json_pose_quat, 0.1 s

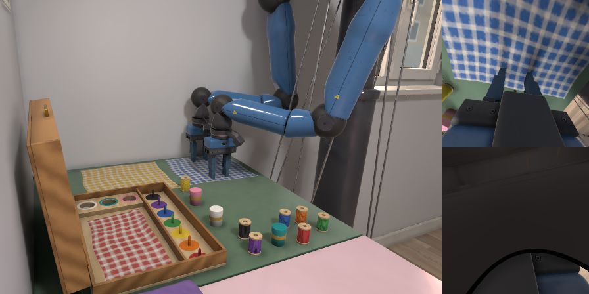R 310 -280 13, 0 0 -100, -100 0 0, 40. L 317 -110 13, 0 0 -100, -100 0 0, 40. Base. Camera 814 795 410, -46 -84 -29, -88 47 5
{"right": {"position": [0.310, -0.280, 0.013], "rotation": [0.000, 0.708, -0.706, 0.002], "gripper": 0.040}, "left": {"position": [0.317, -0.110, 0.013], "rotation": [0.000, 0.707, -0.707, 0.001], "gripper": 0.040}, "base": [0.000, 0.000, 0.000]}

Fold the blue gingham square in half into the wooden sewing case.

{"right": {"position": [0.310, -0.280, 0.011], "gripper": 0.030}, "left": {"position": [0.317, -0.110, 0.011], "rotation": [0.002, 0.707, -0.707, -0.003], "gripper": 0.030}}
